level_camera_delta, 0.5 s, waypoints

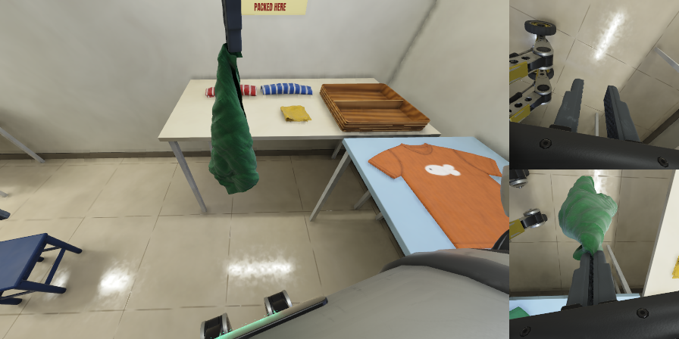R -32 66 321, -2 100 8, -28 -8 96, 2. L -424 260 111, 8 100 2, -26 0 96, 25. Base. Head -17 49. Camera 502, 0 75 66, 100 0 0

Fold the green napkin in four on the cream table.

R501500500499500500498 L499500500500500499500 B524500495 E499501
